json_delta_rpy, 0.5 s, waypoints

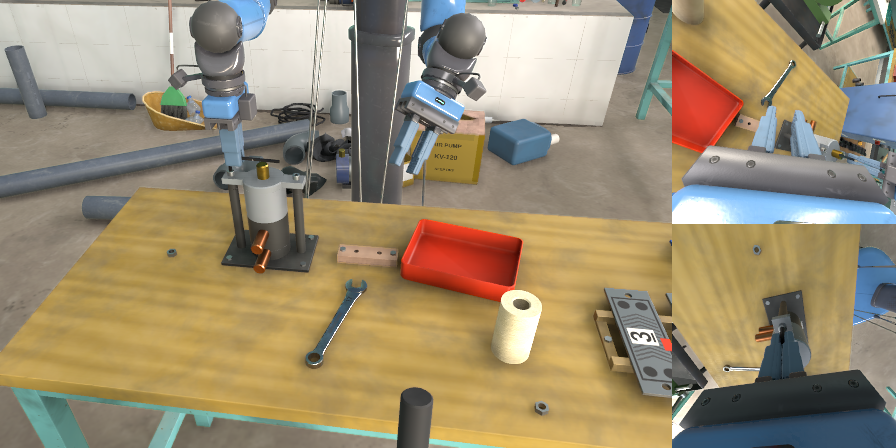R 625 20 207, 0 0 -100, -96 -27 0, 5. L 558 313 228, 65 -15 -74, 42 -75 52, 24. Base. Camera 1307 555 662, -73 -36 -58, -43 90 -2

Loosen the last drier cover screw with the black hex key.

{"right": {"position": {"x": -7.2, "y": -9.0, "z": -0.2}, "rotation": {"roll": -0.3, "pitch": 0.0, "yaw": 62.8}, "grip": 0.00}, "left": {"position": {"x": -0.2, "y": -0.5, "z": 0.3}}, "base": {"forward": -0.1, "left": -0.2, "turn_left": 0.0}}
